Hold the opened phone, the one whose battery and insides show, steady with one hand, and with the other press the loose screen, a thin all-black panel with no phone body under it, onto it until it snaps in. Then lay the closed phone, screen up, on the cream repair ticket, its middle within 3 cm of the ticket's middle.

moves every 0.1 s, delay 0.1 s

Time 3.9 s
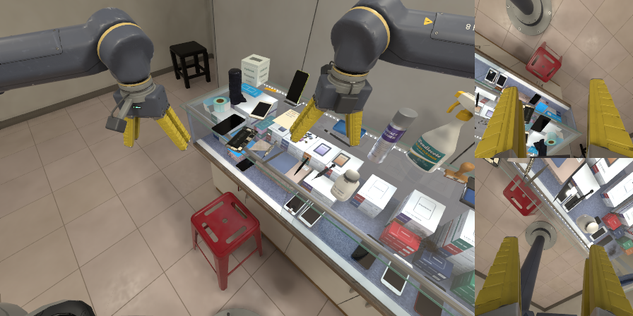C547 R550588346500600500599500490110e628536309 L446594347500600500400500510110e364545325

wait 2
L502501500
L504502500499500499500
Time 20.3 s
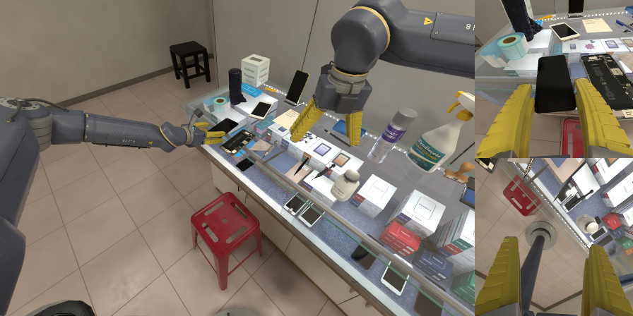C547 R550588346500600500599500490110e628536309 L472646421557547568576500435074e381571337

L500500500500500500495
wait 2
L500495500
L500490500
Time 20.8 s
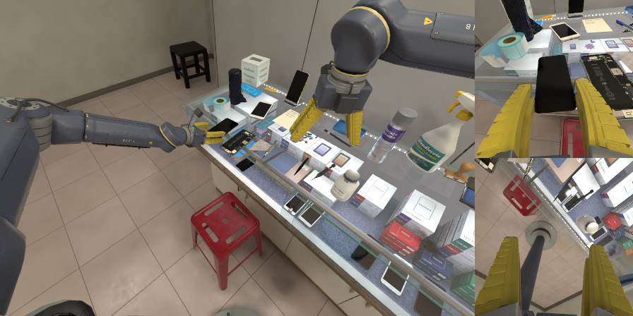C547 R550588346500600500599500490110e628536309 L472646421557547568576500435074e381571337

L500487501
L500489501499501500500
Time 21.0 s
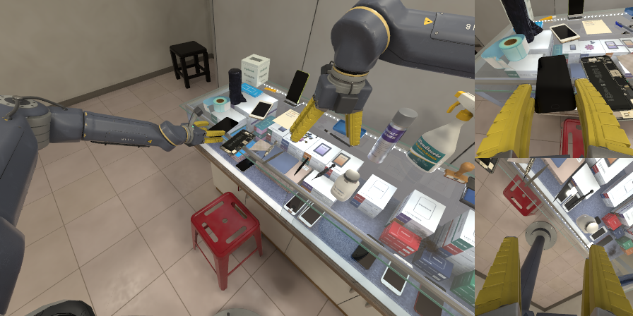C547 R550588346500600500599500490110e628536309 L472644421557547568576500435074e381569337

L500493501
hold
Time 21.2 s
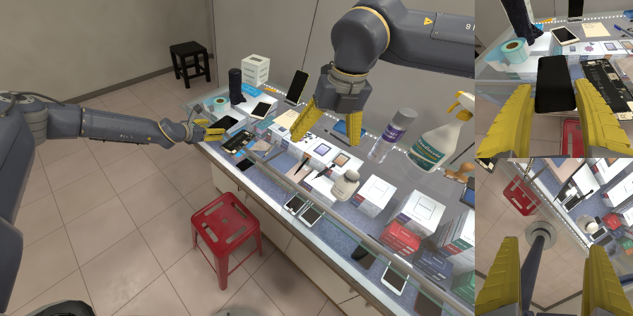C547 R550588346500600500599500490110e628536309 L472641421557547567576500435074e381567337

hold
L500500500
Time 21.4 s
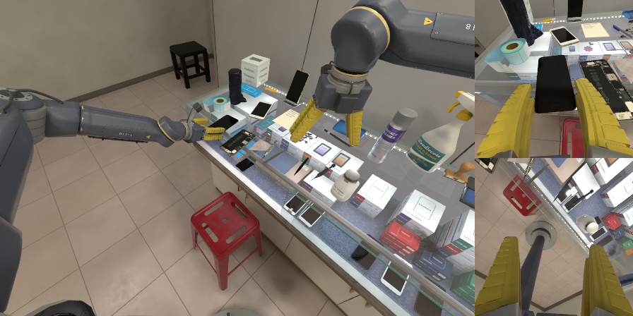C547 R550588346500600500599500490110e628536309 L472641421558547567576500435074e381566337

L500500499
L504500495
L509500489
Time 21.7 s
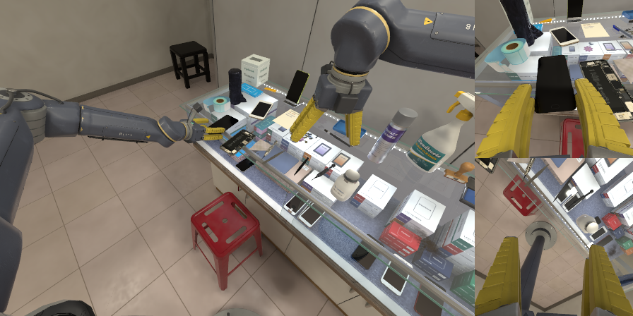C547 R550588346500600500599500490110e628536309 L472641421558547567576500435074e381566337

L515500482
L518500478
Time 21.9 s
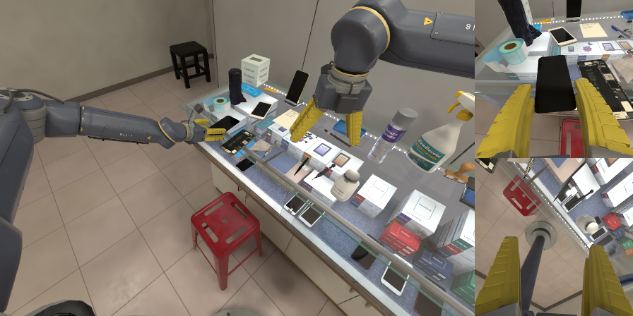C547 R550588346500600500599500490110e628536309 L474641419558547567576500435074e381566338

L521501475500501500500e506497504
L522501474e507499504
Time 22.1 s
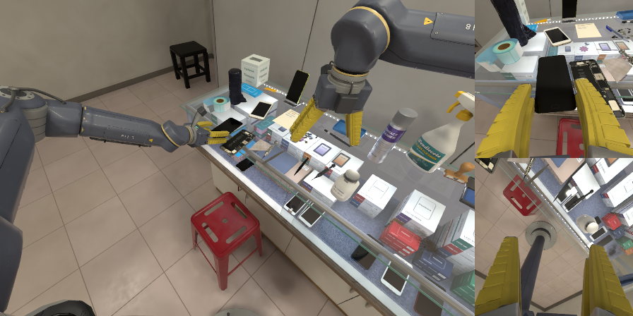C547 R550588346500600500599500490110e628536309 L478641414557547567576500435074e382565338

L521501475e507500504
L519501476500501500500e507502504
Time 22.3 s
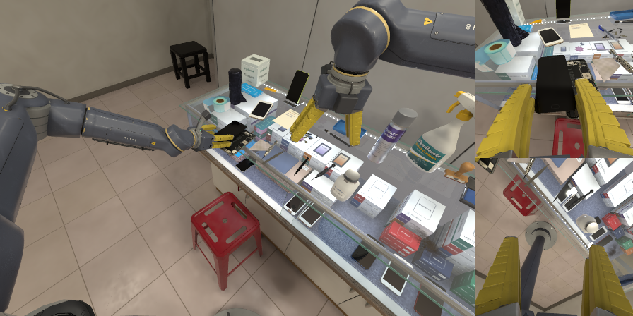C547 R550588346500600500599500490110e628536309 L483641408558547566575500434074e384565340

L516502480e506503503
L512504485e505505502
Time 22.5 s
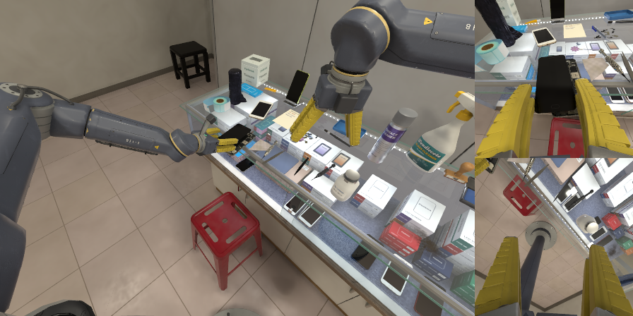C547 R550588346500600500599500490110e628536309 L486641404558547566575500434074e385565340

L508505491e504506501
L504506496e502506501
